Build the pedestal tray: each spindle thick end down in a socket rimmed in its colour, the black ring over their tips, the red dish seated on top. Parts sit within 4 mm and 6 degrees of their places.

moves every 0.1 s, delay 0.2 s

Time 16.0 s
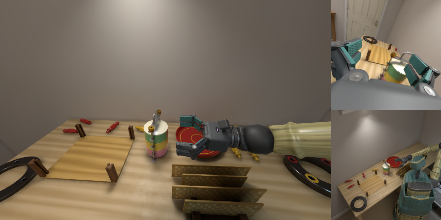C530 R511565320402507521520489597112e630496230 E545530

hold
E496510
E485534
E472563
E465580
E467576
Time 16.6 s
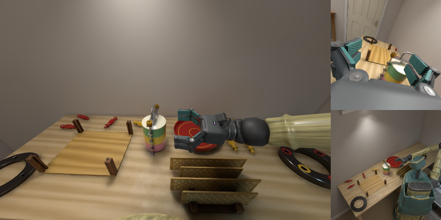C536 R507562321401507516515490598112e630493237 E542536

E477552
hold
hold
hold
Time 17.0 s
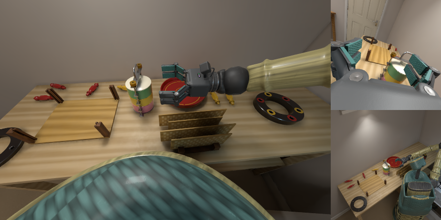C551 R496556324400507504503490599112e628488255 E535551

hold
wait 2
R511504506502499497460
R524507513504497494460
R537509520506495489460
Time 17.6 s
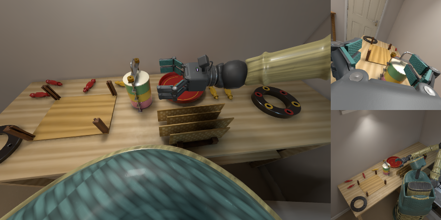C552 R495556324400507503502489599112e628487255 E535552

R546512525508492485474
R551512528510489482500e473477497
R552512529511486480500e469479504
R552513528511483480500e470485512
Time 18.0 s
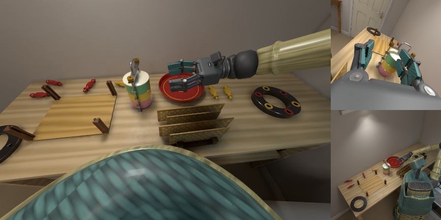C552 R513561333403524496491479597066e621479252 E535552

R551514527510481480500
R551515527510478480500
R550516527509476481500
R549517526506475483500
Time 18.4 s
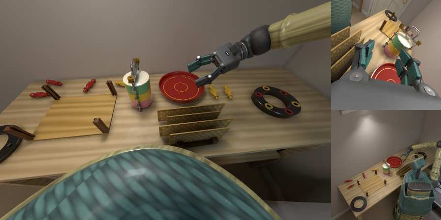C552 R535566345417552479460471587066e610476259 E535552

R549519526504473484500
R549521526502472485500
R548522526500472487500
R548524525498472489500
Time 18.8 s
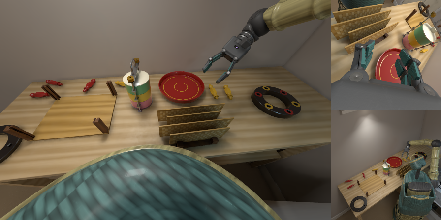C552 R557574356444572458425479563066e602482276 E535552

R548527525496473491500
R546530524494475493500
R543531523494478494500
R536529519495483495500
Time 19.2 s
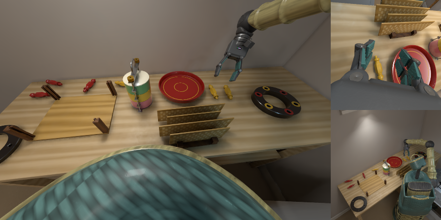C552 R578584367475576439405492529066e597497294 E535552

R528525515495488497500
R518519510497492498500
R511514506498495498500
R505506502499497499500
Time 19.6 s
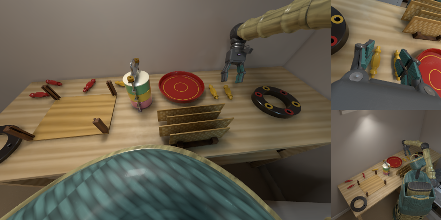C552 R593596374493571430400499508066e595510304 E535552

R501501501
hold
hold
R500510495e506501498
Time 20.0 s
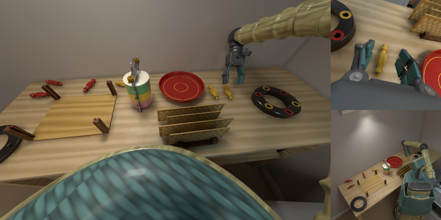C552 R595598375497570429400500505066e595512306 E535552

R501520491e509503497
R502525491
R501523495
R499519498501500500500
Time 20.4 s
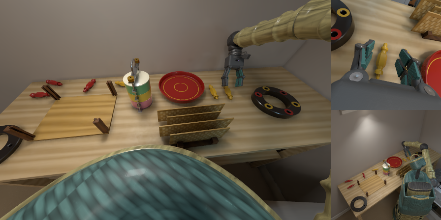C552 R595604373497570429400500505066e597513306 E535552

R499513499501500500460
R500507500500500500460
R500502500500500500460
R500500500500500500460
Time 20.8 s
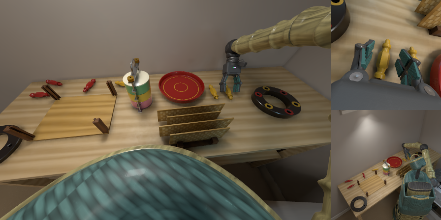C552 R595611372497571429400500505061e598516307 E535552

R500499499500500500468
hold
R500498500501500500500
R501487500503500499500
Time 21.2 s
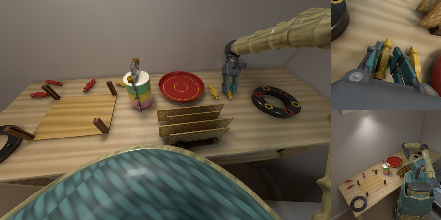C552 R595611372497571429400500505031e598516307 E535552

R504475500506500498500
R515466500516502495500
R527464500525503492500e513447454
R535467499531503492500e518445443
